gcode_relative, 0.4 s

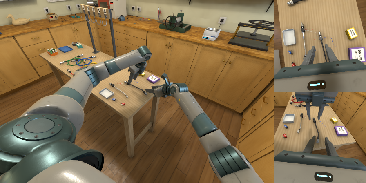R 662 387 873, 24 78 -57, 96 -29 -1, 42. L 658 549 877, 1 40 -92, 100 -4 0, 44. Camera 121 57 1422, 57 47 -67, 64 -77 0

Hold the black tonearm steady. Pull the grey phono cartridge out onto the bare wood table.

T1 G91 G1 X-0.7 Y13.2 Z-5.9 A0.1 B0.0 C-0.3 S42.3
T2 G91 G1 X5.0 Y1.8 Z-9.3 A-1.1 B0.3 C2.3 S41.0
